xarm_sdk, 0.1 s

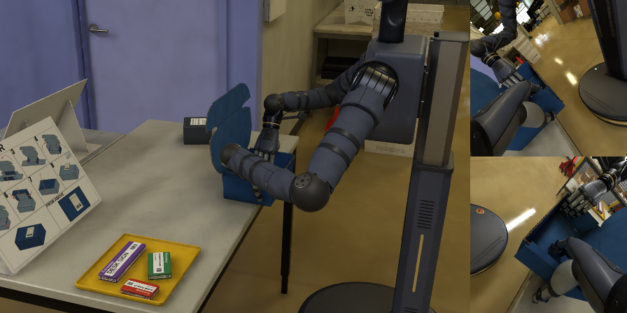R 400 -52 783, 2 -11 -99, -6 99 -11, 95, tips 15 -8 124, 21 102 125, 4 102 125, -13 102 122, -28 101 104. L 368 182 790, -4 -14 -99, 28 95 -15, 21, tips 15 -40 125, 21 -78 125, 4 -75 125, -13 -71 121, -28 -69 110. Base. Camera -48 1661 1572, 29 -87 -39, -95 -32 1
right.set_servo_cartesian([400.2, -52.0, 782.7, -173.8, 0.8, -176.3])
right.set_gripper_position(838)
right.move_thumb(14.8, -7.8, 124.1)
right.move_index(20.7, 101.6, 125.0)
right.move_middle(4.2, 102.1, 124.9)
right.move_ring(-12.8, 102.2, 121.8)
right.move_little(-27.8, 100.6, 104.4)
left.set_servo_cartesian([367.5, 182.4, 790.1, -171.4, 0.1, 163.6])
left.set_gripper_position(184)
left.move_thumb(15.3, -40.5, 124.7)
left.move_index(21.0, -78.0, 125.3)
left.move_middle(3.7, -74.5, 125.1)
left.move_ring(-12.8, -70.9, 121.1)
left.move_little(-27.7, -68.6, 109.7)
base.move(0.0, 0.0, 0.0)

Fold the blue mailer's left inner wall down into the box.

right.set_servo_cartesian([398.7, -54.8, 770.7, -171.2, -0.2, -176.3])
right.set_gripper_position(849)
right.move_thumb(14.6, -8.2, 124.1)
right.move_index(20.7, 102.4, 125.2)
right.move_middle(3.8, 109.6, 125.7)
right.move_ring(-12.8, 102.2, 121.5)
right.move_little(-28.0, 102.0, 104.0)
left.set_servo_cartesian([368.6, 182.2, 789.6, -170.9, -0.1, 163.6])
left.set_gripper_position(0)
left.move_thumb(17.8, -62.1, 114.1)
left.move_index(21.0, -66.0, 123.1)
left.move_middle(3.7, -68.4, 123.4)
left.move_ring(-12.8, -68.9, 121.1)
left.move_little(-27.7, -73.7, 109.5)
